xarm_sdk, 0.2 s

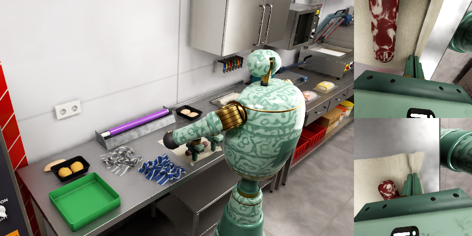R 331 -57 14, -1 0 -100, -100 -1 1, 2. L 335 110 14, -1 -1 -100, -100 0 1, 2. Base. Camera -668 1193 1105, 64 -59 -48, -67 -74 3
right.set_servo_cartesian([330.9, -57.1, 13.9, 179.6, 0.3, -89.3])
right.set_gripper_position(15)
left.set_servo_cartesian([335.0, 109.8, 13.7, 179.6, -0.5, -89.8])
left.set_gripper_position(15)
base.move(0.0, 0.0, 0.0)

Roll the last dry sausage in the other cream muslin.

right.set_servo_cartesian([333.0, -58.1, 22.5, 179.6, 0.3, -89.4])
right.set_gripper_position(34)
left.set_servo_cartesian([336.3, 109.3, 22.3, 179.7, -0.4, -89.9])
left.set_gripper_position(34)
